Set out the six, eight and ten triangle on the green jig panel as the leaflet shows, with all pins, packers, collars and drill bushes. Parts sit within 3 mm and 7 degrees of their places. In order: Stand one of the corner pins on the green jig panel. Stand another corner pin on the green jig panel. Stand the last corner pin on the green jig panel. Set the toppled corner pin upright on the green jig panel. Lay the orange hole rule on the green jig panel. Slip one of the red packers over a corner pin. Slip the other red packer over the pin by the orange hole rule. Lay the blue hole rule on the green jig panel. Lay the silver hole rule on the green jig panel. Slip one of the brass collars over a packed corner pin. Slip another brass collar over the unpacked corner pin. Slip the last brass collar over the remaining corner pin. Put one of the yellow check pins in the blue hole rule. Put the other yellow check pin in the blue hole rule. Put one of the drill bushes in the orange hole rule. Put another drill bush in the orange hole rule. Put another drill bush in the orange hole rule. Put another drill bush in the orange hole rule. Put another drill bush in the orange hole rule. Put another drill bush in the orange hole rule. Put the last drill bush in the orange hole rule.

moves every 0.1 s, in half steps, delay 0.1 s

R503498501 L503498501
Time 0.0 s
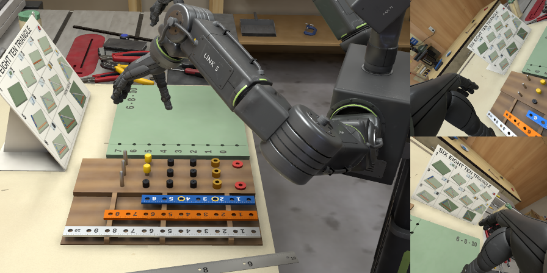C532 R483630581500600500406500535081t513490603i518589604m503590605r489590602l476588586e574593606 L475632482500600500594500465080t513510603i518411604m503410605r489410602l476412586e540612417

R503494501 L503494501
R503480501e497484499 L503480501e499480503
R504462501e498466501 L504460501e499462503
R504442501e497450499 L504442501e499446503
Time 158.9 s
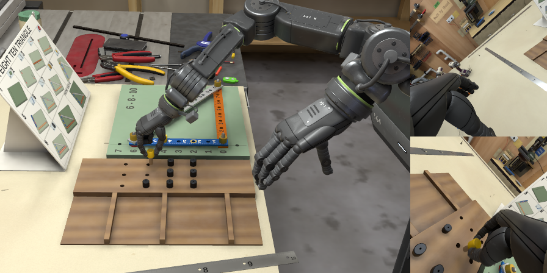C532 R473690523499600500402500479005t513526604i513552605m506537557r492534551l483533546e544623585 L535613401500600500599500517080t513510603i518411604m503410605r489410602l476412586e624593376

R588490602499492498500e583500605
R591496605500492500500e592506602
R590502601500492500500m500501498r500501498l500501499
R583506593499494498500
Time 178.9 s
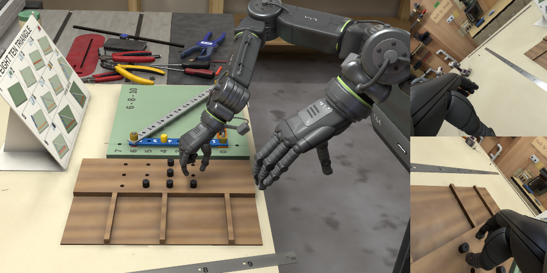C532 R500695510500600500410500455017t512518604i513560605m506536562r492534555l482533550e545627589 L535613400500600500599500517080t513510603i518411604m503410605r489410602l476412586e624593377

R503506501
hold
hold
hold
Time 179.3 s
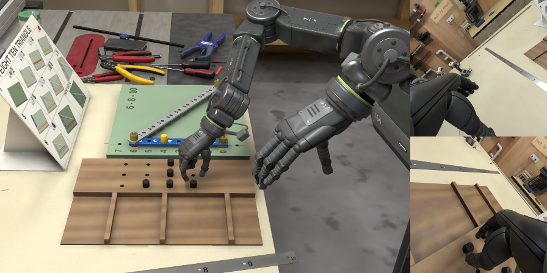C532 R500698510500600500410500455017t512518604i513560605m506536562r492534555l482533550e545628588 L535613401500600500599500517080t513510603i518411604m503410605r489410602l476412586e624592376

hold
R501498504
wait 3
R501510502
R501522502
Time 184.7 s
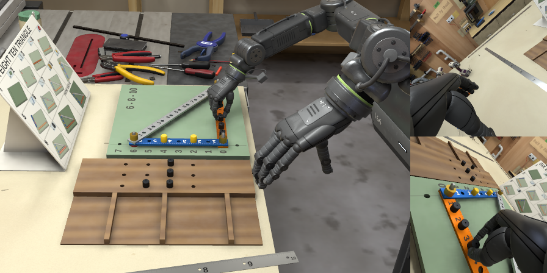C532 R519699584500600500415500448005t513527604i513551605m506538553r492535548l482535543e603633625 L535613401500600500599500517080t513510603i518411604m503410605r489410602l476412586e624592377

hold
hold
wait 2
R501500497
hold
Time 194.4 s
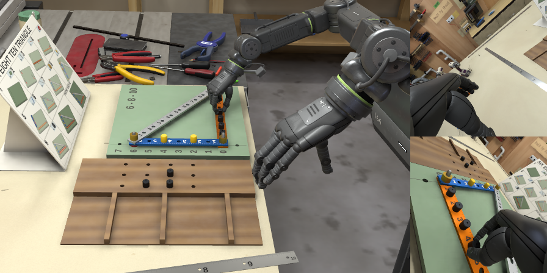C532 R518700594500600500417500445005t515526604i514551606m505538552r491535547l482535543e606634625 L535613401500600500599500517080t513510603i518411604m503410605r489410602l476412586e624592377

hold
R503498497t500510497i501488496
hold
hold
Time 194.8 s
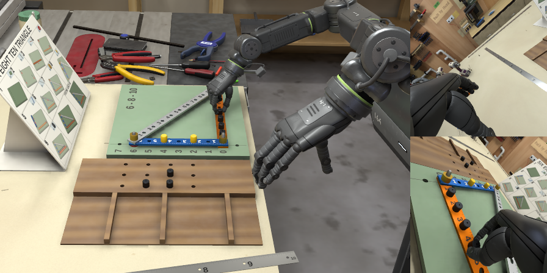C532 R518700594500600500416500445005t515526604i513551606m505538552r491535547l482535543e606634625 L535613401500600500599500517080t513510603i518411604m503410605r489410602l476412586e624592377

hold
Rt500508497i501491497
Rt500503499i500497499
Rt500499500i500501500
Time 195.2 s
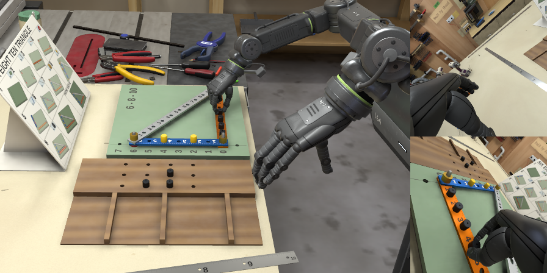C532 R518700594500600500416500445006t514526604i513551606m505538552r491536547l482535543e606634625 L535613401500600500599500517080t513510603i518411604m503410605r489410602l476412586e624592377

Ri500501500
Rt501498500i500502500
R502496499t501500500i500500499
R502480499t500497500i499503500
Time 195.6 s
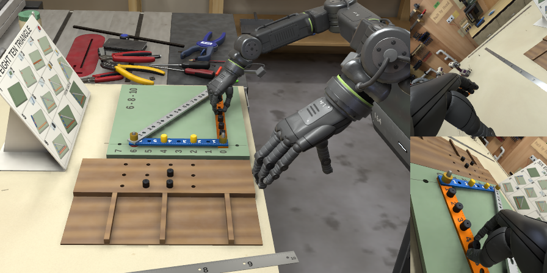C532 R519700593500600500417500445009t514524604i513553606m505538552r491535547l482535543e606634625 L535613401500600500599500517080t513510603i518411604m503410605r489410602l476412586e624592377

R499460496t499494500i499508500m500499504r500500502l500499503
R494444481i500507500m500499503r500499503
R483438461500502500500t499497500m500499506r500498504l501498505
R471450430500504500500t499499500m500500505r500499505l500500503
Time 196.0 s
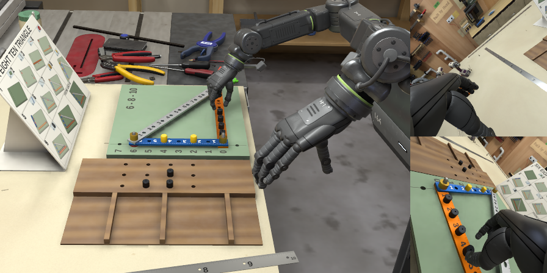C532 R518694592500600500416500445017t514519604i512559605m505537555r492535550l482534545e606634625 L535613401500600500599500517080t513510603i518411604m503410605r489410602l476412586e624592377

R458468404500508500500m500500505
R450484386500508500500m500500504r500500503l500500501
R445492377500508500500m500500502l500500501
R446496373500508500500m500500502r500500502
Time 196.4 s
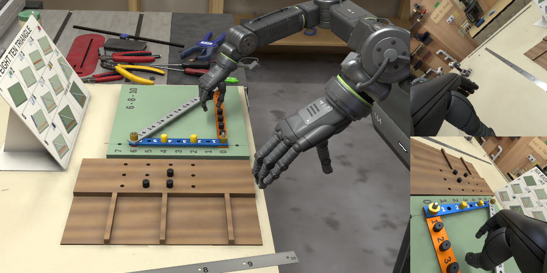C532 R511689577500600500414500448017t513518604i513560605m505537561r492534554l482534548e597631624 L535613401500600500599500517080t513510603i518411604m503410605r489410602l476412586e624592377

R448498372498508501500m500500501r500500501l500500501e382468454
R448498372499510503500e379464445
R446498374499510503500l501499501
R446498374501510502500
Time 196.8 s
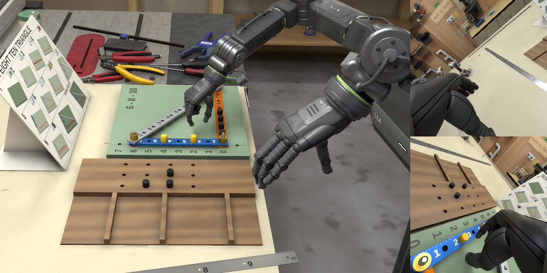C532 R501688556500600500412501452017t513518604i513560605m505537562r492534555l481534549e578626618 L535613401500600500599500517080t513510603i518411604m503410605r489410602l476412586e624592376

R446498374500508500500
R446500374498508501500
R448504378498508501500
R454518391499508503500
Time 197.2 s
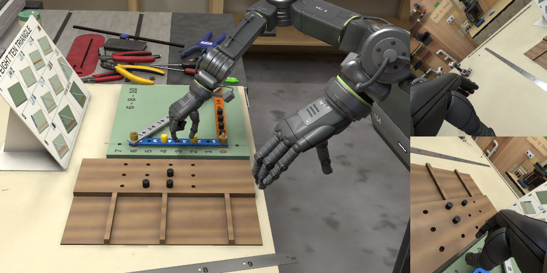C532 R492689536501600501410501457017t513518604i513560605m505537562r492534555l482533550e559622605 L534613401500600500599500517080t513510603i518411604m503410605r489410602l476412586e624592376

R462534409499506503500e432510415
R474546441e455516439
R488548468e473524463
R496534489500502500500e488520483
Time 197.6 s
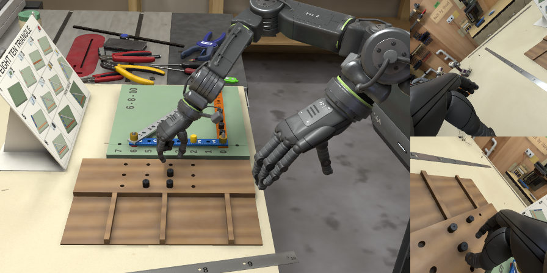C532 R486694521500600500409500459017t513518604i513560605m505537562r492534555l482533550e547623591 L534613400500600500599500517080t513510603i518411604m503410605r489410602l476412586e624592376

Re496510493
hold
hold
hold
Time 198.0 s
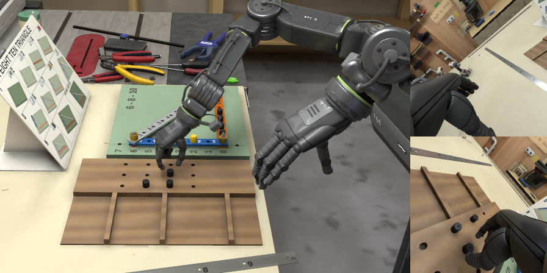C532 R485697520500600500408500460017t513518604i513560605m505537562r492534555l482533550e545626589 L535613401500600500599500517080t513510603i518411604m503410605r489410602l476412586e624593377

hold
hold
hold
R501500504
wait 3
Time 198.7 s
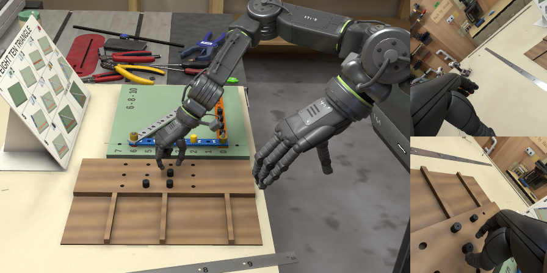C532 R485698521500600500408501460017t513518604i513560605m505537562r492534555l482533550e545626589 L535613401500600500599500517080t513510603i518411604m503410605r489410602l476412586e624593377

R503510501
R503522501498500501500
R503530501
R503528501t500502500i500498500
R503518501t500505500i500496500
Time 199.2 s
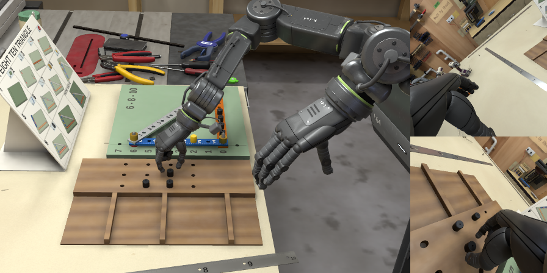C532 R485700521500600500408500460017t513518604i513560605m505537562r492534555l482533550e545627589 L535613401500600500599500517080t513510603i518411604m503410605r489410602l476412586e624593377

Ri500496500
Rt500504500i500496500
Rt500504500i500495500
hold
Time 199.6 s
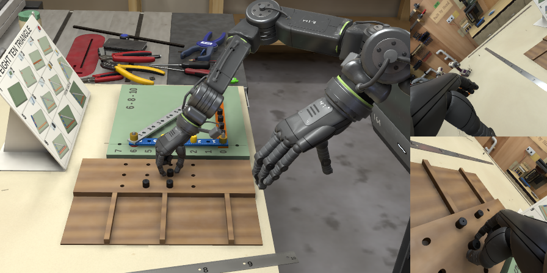C532 R485703521500600500408500460011t513523604i513557605m505537562r492534555l482533550e545629588 L535613401500600500599500517080t513510603i518411604m503410605r489410602l476412586e624593377

Rt499503500i500495500
Rt499504500i500495500
R503496501t500502499i500497499
R503482501t501507498i501493498m500500498r500500499l500500499
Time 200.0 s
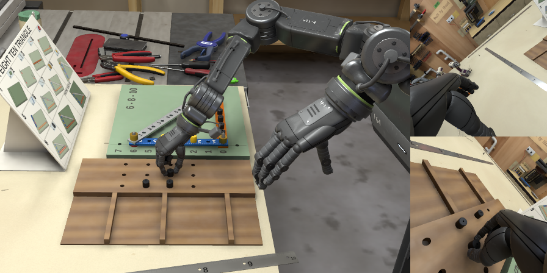C532 R485703521500600500408500460006t513526605i513552606m505537562r492534555l482533550e545629588 L535613401500600500599500517080t513510603i518411604m503410605r489410602l476412586e624593377

R504466505t502511496i502489495m500500497r500500497l500500498
R507444515i502489496l501500498
R514432531500496500500t501512496i502489496m500500497l501500498
R522434554500494500500r500500498l501500498e537462549
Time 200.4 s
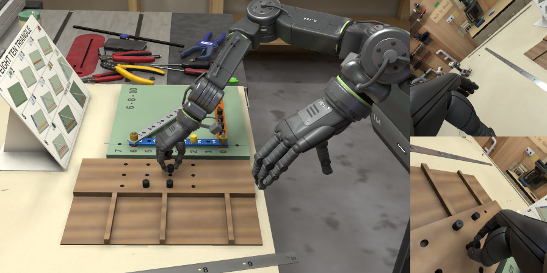C532 R485700521500600500408500460005t513526604i513551605m505537560r492534554l482533548e546627590 L534613401500600500599500517080t513510603i518411604m503410605r489410602l476412586e624593377

R531444576500492500500m500500497r500500498l500500498
R541462598500492500500r500500498l500500498
R548476615500490500500
R552490626500490500500t501511497m500500498r500500498l500500498
